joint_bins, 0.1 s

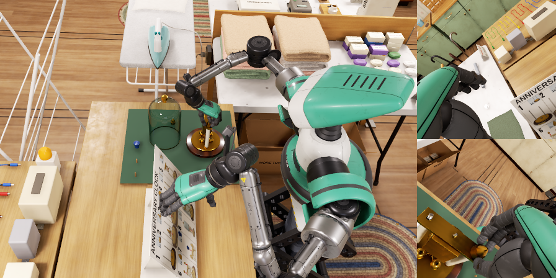R joints 98 70 -102 106 108 -112 -148, 338 -343 187, 0 1 -100, -100 -10 0, 16, tips 15 29 124, 24 62 126, 6 58 126, -10 40 66, -21 39 59. L joints 89 53 -35 113 73 -115 45, 436 240 492, 0 0 -100, -100 0 0, 96, tips 15 12 123, 21 -106 124, 4 -106 125, -13 -107 122, -28 -104 102. Torso joints 291. Base. Camera 473 801 1336, -8 -67 -73, -100 4 7

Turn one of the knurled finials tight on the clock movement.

126 137 131 125 141 141 157 0 129 133 126 128 125 127 127 125 126 128 128 126 129 128 126 128 128 128 128 128 128 128 255 128 128 128 128 128 128 128 128 128 128 128 128 128 128 128 128 128 128 128
